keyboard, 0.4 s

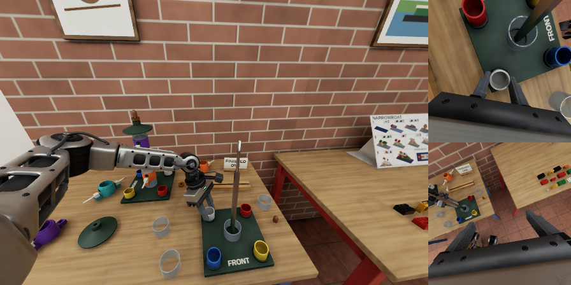R 363 64 77, 3 82 57, 100 0 -6, 110. L -20 456 365, 31 94 -15, -42 -1 -91, 39. Base. Camera 498, 0 43 90, 100 0 0

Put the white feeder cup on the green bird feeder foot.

L> f1 x6
